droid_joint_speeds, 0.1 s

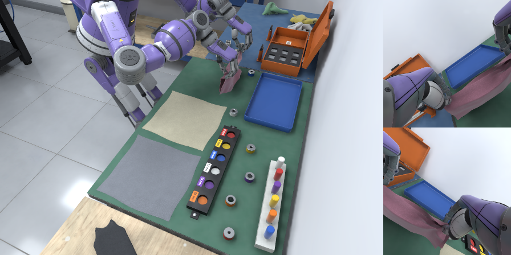R joints 81 41 -68 121 27 -86 70, 514 -100 129, 11 0 -99, 99 0 11, 2, tips 15 41 123, 21 57 125, 4 57 124, -12 54 122. L joints 54 21 -33 120 9 -97 39, 514 96 127, 10 0 -99, -99 0 -10, 0, tips 15 -45 122, 21 -58 126, 4 -56 125, -13 -52 122. Torso joints 437. Base. Camera 723 -944 731, -27 63 -73, 92 39 0

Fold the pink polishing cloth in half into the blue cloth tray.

[-0.15, 0.02, -0.07, 0.05, -0.18, 0.05, 0.08, 1.00, 0.000, 0.000, 0.000, 0.000, 0.000, 0.000, 0.000, 0.000, 0.000, 0.000, 0.000, 0.000, -0.20, 0.06, -0.04, 0.07, -0.10, 0.12, 0.05, 1.00, 0.000, 0.000, 0.000, 0.000, 0.000, 0.000, 0.000, 0.000, 0.000, 0.000, 0.000, 0.000, 0.000, 0.000, 0.000, 0.00]
